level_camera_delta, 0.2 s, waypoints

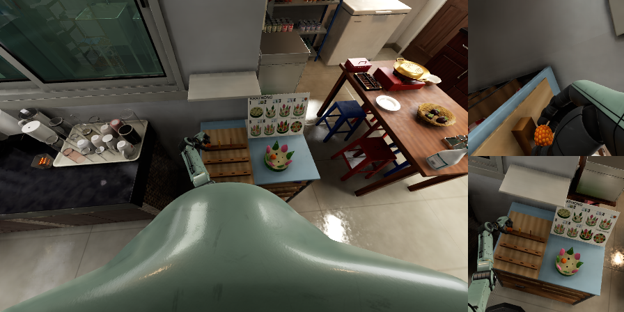R -181 895 605, 49 87 10, -21 0 98, 31, tips 20 30 149, 31 79 150, 8 81 149, -14 49 74. Camera 952, 0 86 50, 100 0 0

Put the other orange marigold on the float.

R500488500500500500485t501504499i499498499m500499500r500500500
